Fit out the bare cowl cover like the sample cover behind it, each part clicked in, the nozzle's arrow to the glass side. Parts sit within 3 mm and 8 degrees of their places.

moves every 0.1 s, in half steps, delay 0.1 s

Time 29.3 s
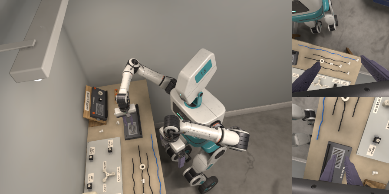C549 R444807452500600500403500476038e455741527 L511750368500600500551500414128e579714363

R526532412498504501500 L514502495e507512485
R526534412498504501500
R526534412497506500500 L500500500
R526532412497506500500
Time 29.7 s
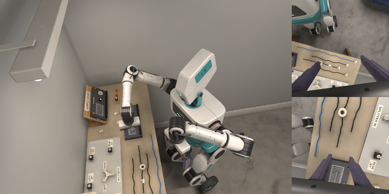C549 R450816430500600501402500480054e453741503 L515750366500600500551500414128e582717359

R526532412498504501500 L500500500
R526532412498504501500e516510412
R524534414498504501500
R523538416498506501500
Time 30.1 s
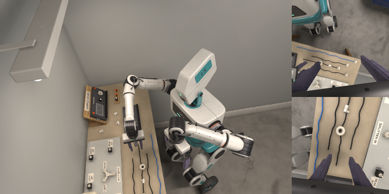C549 R456822413500600500401500483054e455743487 L515750366500600500551500414128e582716359

R524546424499506498500
R519550434
R511546457498502501500
R505538479
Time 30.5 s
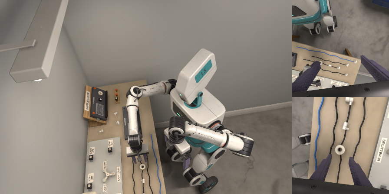C549 R461832397500600501401501487054e460750470 L515750366500600500551500414128e582716359

R500522493
hold
hold
hold
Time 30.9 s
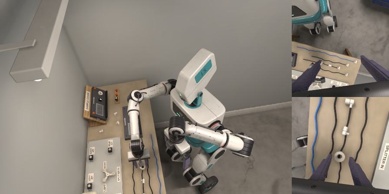C549 R461837394500600500401500487054e460753467 L515750366500600500551500414128e582716359

hold
R501512502
R504524502
R504526502
R503522500
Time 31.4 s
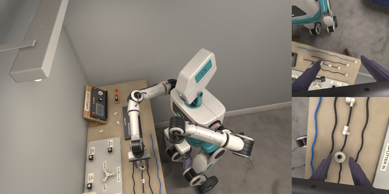C549 R461840394500600500401500488054e460754467 L515750366500600500551500414128e582716359

R501518502
R500512500
hold
R500502500
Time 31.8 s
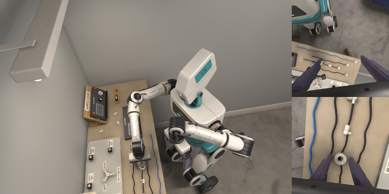C549 R462843394500600500401500487054e459756467 L515750366500600500551500414128e582716359

R500500500500500500460
R498500501500500500460
R500500500500500500460
R500500500500500500460
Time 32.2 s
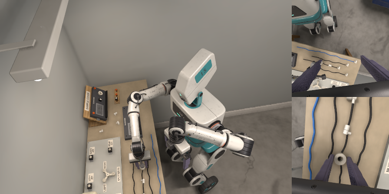C549 R462844394500600500401500487034e459756467 L515750366500600500551500414128e582716359

hold
hold
R500496500
R501478502
R499454506
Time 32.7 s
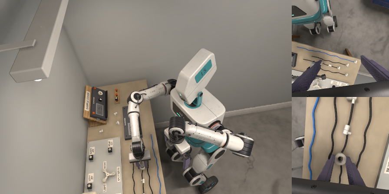C549 R462843394500600500401500487034e459756467 L515750366500600500551500414128e582716359

R495434521
R492428540
R486446567e485454568
R483470589
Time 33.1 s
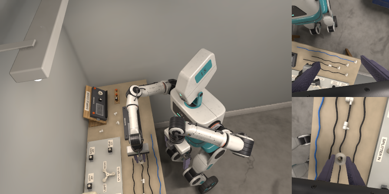C549 R460829401499600499401499487034e458749473 L515750366500600500551500414128e582716359

R480488598
R478498600
R479502601
R479502601
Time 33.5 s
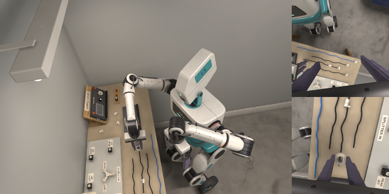C549 R455827425499600499401499487034e452743499 L515750366500600500551500414128e582716359

R479502601e496498597
R478500600e503500596
R478500600e506508597
R478500600e510516599
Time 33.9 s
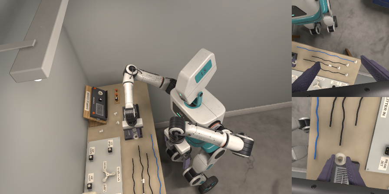C549 R451827444499600499401499487034e452743516 L515750366500600500551500414128e582717359

R478500600e517522599
R479502601e523528597
R480502598e528534596
R480500598e530550592
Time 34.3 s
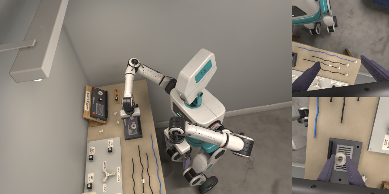C549 R446827469500600499401499487034e457750544 L515750366500600500551500414128e582716359

R478500600e534560589
R477500601
R477500601
R478502600
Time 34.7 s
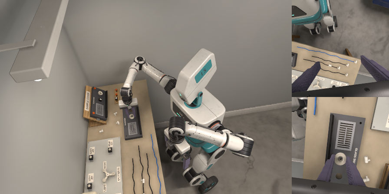C549 R441827491500600499401500487034e466764563 L515750366500600500551500414128e582717359

R479512594
R481524583
R488534555
R493536527
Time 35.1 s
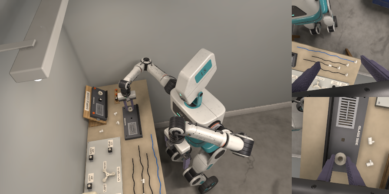C549 R437832509500600499401500488034e476777573 L515750366500600500551500414128e582717359

R497524510
hold
hold
hold
R497504500
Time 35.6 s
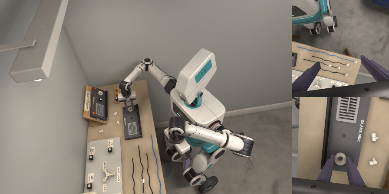C549 R437835510500600500401500487034e477778573 L515750366500600500551500414128e582716359

R497510500
R500514500
R500514500
R500518500
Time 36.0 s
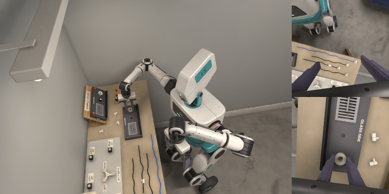C549 R437837510500600500401500487034e477778573 L515750366500600500551500414128e582716359

R500522500
R500528500
R500536500
R500536500
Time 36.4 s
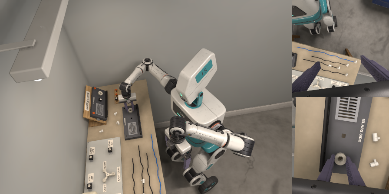C549 R437839510499600500401499487034e477778573 L515750366500600500551500414128e582716359

R501536502
hold
hold
R500518500
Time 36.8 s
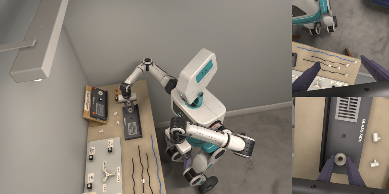C549 R437839510498600500401498487034e477778573 L516750366500600500551500414128e582716359

R500504500499500498512
R500500500499500498500
hold
hold
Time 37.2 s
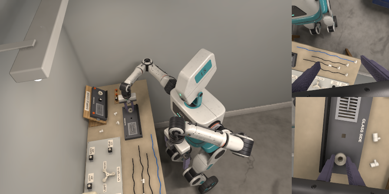C549 R437839510499600500401499487034e477779573 L515750366500600500551500414128e582717359

hold
hold
R500496500
R500476500
